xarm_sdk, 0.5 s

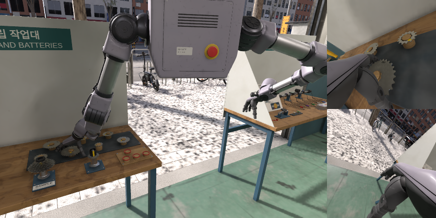R 372 -509 247, 0 0 -100, 100 0 0, 96, tips 15 -12 123, 26 105 124, 5 106 125, -16 106 122, -40 102 103. L 367 566 17, -3 2 -100, -48 -87 0, 96, tips 15 29 115, 28 -123 113, 5 -124 114, -18 -123 111, -43 -116 92. Base. Camera -718 180 666, 94 -12 -33, -12 -99 3
right.set_servo_cartesian([371.7, -509.3, 247.2, 180.0, 0.0, 90.0])
right.set_gripper_position(850)
right.move_thumb(15.0, -12.0, 123.1)
right.move_index(25.9, 105.4, 124.4)
right.move_middle(5.0, 106.3, 125.3)
right.move_ring(-16.1, 106.2, 121.7)
right.move_little(-39.7, 102.0, 103.2)
left.set_servo_cartesian([367.4, 566.3, 17.4, -179.9, 1.9, -29.0])
left.set_gripper_position(850)
left.move_thumb(14.9, 28.6, 114.6)
left.move_index(27.9, -123.2, 112.7)
left.move_middle(5.0, -124.1, 114.2)
left.move_ring(-17.8, -122.8, 110.9)
left.move_little(-42.9, -116.3, 91.9)
base.move(0.0, 0.0, 0.0)

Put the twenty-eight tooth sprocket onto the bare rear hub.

right.set_servo_cartesian([371.3, -509.4, 247.2, 180.0, 0.0, 90.0])
left.set_servo_cartesian([367.0, 566.2, 17.2, -180.0, 1.9, -28.9])
left.move_thumb(15.0, 17.1, 120.4)
left.move_index(28.1, -125.6, 110.5)
left.move_middle(5.0, -121.1, 116.7)
left.move_ring(-17.0, -116.4, 115.6)
left.move_little(-38.9, -98.8, 105.1)
base.move(0.0, 0.1, 0.0)
